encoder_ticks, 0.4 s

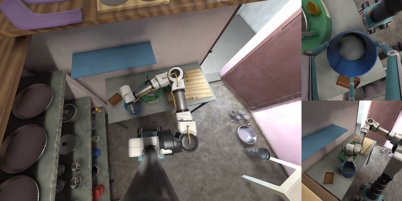R joints 103 4 -109 115 93 -69 -19, 397 147 116, 0 0 -100, -61 79 0, 160, tips 0 -84 200, 75 44 201, -76 44 200. Torso joints 378. Base. Camera 54 -8 1077, 36 -3 -93, -9 -100 0
3215,2094,812,3360,3103,1258,1832,160,0,-84,200,75,44,201,-76,44,200,378,0,0,2048

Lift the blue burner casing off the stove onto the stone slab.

3218,2094,815,3360,3106,1255,1832,162,0,-86,200,76,46,200,-77,44,200,378,0,0,2048
